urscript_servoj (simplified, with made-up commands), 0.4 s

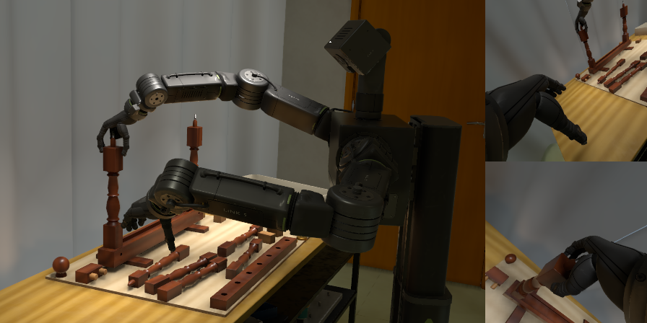R joints 114 18 -115 61 83 -64 61, 709 -146 343, 6 -3 -100, 96 -27 7, 50, tips 13 7 104, 20 70 105, 4 69 105, -9 35 49, -19 34 44. L joints 45 81 -38 93 126 -62 -33, 492 362 276, -1 -40 -92, -77 58 -25, 81, tips 13 10 103, 18 -89 104, 3 -90 105, -11 -90 102, -24 -88 86. Torso joints 746. Base. Camera 261 1556 658, 6 -98 -19, -100 -6 4
right: servoj([1.9887, 0.3213, -2.0124, 1.0603, 1.4446, -1.1207, 1.0692])
right: rq_move(96)
right: set_thumb([0.013, 0.007, 0.104])
right: set_index([0.020, 0.070, 0.105])
right: set_middle([0.004, 0.069, 0.105])
right: set_ring([-0.009, 0.035, 0.049])
right: set_little([-0.019, 0.034, 0.044])
left: servoj([0.7815, 1.4095, -0.6549, 1.6208, 2.2004, -1.0806, -0.5717])
left: rq_move(0)
left: set_thumb([0.013, 0.010, 0.103])
left: set_index([0.018, -0.089, 0.104])
left: set_middle([0.003, -0.090, 0.105])
left: set_ring([-0.011, -0.090, 0.102])
left: set_little([-0.024, -0.088, 0.086])
set_torso([0.746])
set_base([0.000, 0.000, 0.0000])

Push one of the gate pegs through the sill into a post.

right: servoj([2.0204, 0.3256, -2.0116, 1.0841, 1.4232, -1.1310, 1.0859])
right: rq_move(69)
right: set_thumb([0.013, 0.003, 0.104])
right: set_index([0.020, 0.075, 0.105])
right: set_middle([0.005, 0.075, 0.105])
right: set_ring([-0.009, 0.034, 0.055])
right: set_little([-0.018, 0.034, 0.048])
left: servoj([0.7801, 1.4100, -0.6552, 1.6213, 2.2018, -1.0791, -0.5730])
set_base([0.000, 0.000, 0.0003])
